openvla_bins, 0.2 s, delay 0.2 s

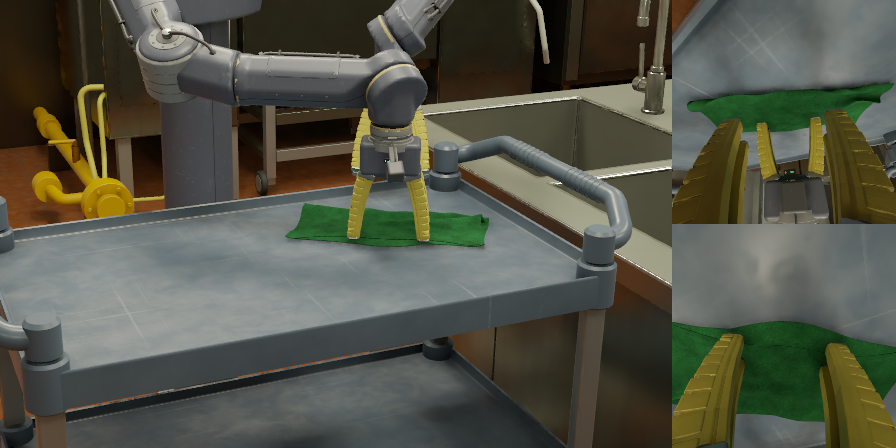R 82 16 1741, -1 94 35, -100 -3 7, 84. L 89 -84 1826, -5 98 -21, 100 4 -8, 84. Camera 1466, 1 -94 -35

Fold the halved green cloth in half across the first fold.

128 128 128 128 128 128 194 127 148 123 127 128 128 194
